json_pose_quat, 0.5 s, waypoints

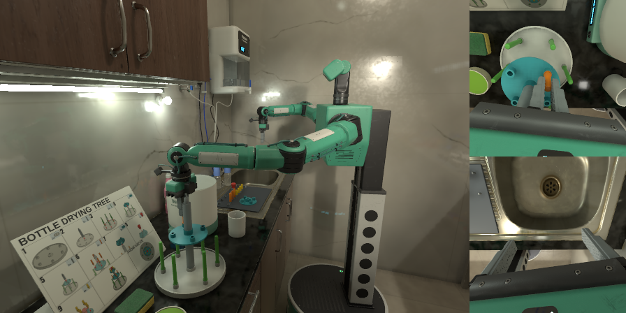R 477 -449 289, 0 0 -100, -1 -100 0, 110. L 699 618 213, 0 0 -100, -34 -94 0, 11. Base. Camera 381 1402 609, 16 -96 -23, -99 -16 -2
{"right": {"position": [0.477, -0.449, 0.289], "rotation": [0.002, -1.000, 0.006, 0.000], "gripper": 0.110}, "left": {"position": [0.699, 0.618, 0.213], "rotation": [0.001, 0.985, -0.174, 0.001], "gripper": 0.011}, "base": [0.000, 0.000, 0.000]}

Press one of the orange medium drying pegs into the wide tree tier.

{"right": {"position": [0.476, -0.450, 0.288], "rotation": [0.000, -1.000, -0.001, 0.001]}, "left": {"rotation": [0.000, 0.985, -0.174, 0.000], "gripper": 0.024}}
